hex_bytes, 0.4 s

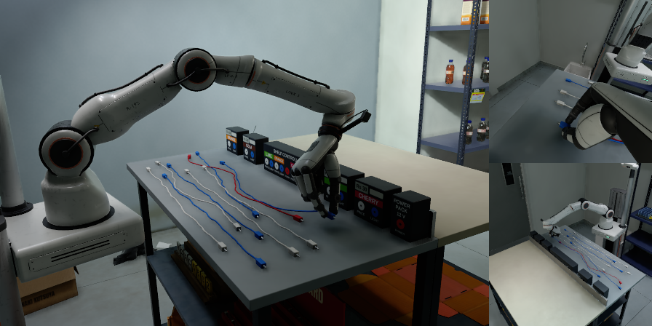R 197 432 1033, 21 93 -31, -89 5 -45, 0, tips 21 51 177, 23 81 178, 9 63 91, -14 60 81, -31 59 74. Base. Camera 492, -1 28 96, 100 4 0

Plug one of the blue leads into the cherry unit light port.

88079E7B89697DE496FFF7FF8267F780A7D87F08018037F48008008007F38067F1800800800
